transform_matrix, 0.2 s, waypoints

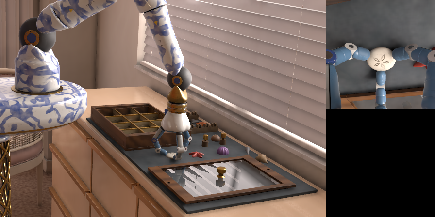R 424 -259 10, 0 0 -100, 76 -65 0, 41, tips 0 -27 133, 25 15 133, -25 15 133. Base. Camera -344 -1636 614, 45 85 -27, 89 -44 7
matrix: 0.651 0.759 -0.001 0.424 0.759 -0.651 0.003 -0.259 0.001 -0.003 -1.000 0.010; gripper: 0.041; thumb: 0.000 -0.027 0.133; index: 0.025 0.015 0.133; middle: -0.025 0.015 0.133
base: 0.000 0.000 0.000

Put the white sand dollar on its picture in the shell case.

matrix: 0.651 0.759 -0.001 0.424 0.759 -0.651 0.002 -0.259 0.001 -0.002 -1.000 0.014; gripper: 0.025; thumb: 0.000 -0.022 0.131; index: 0.018 0.010 0.129; middle: -0.019 0.011 0.129
